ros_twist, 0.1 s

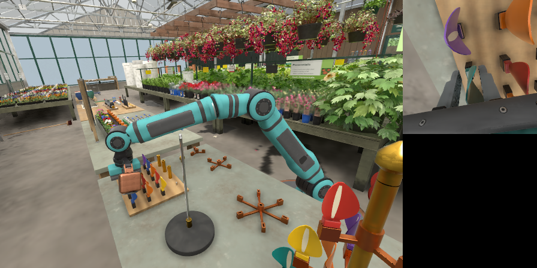R 758 -606 50, 4 -2 -100, -93 37 -5, 30. Base. Camera 1072 18 509, -75 -56 -35, -58 81 -5

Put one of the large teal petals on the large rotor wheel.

twist: {linear: {x: -0.003, y: -0.007, z: -0.003}, angular: {x: 0.00, y: 0.00, z: 0.00}}
gripper: {position: 0.000}
cmd_vel: {linear: {x: 0.000, y: 0.000}, angular: {z: 0.00}}
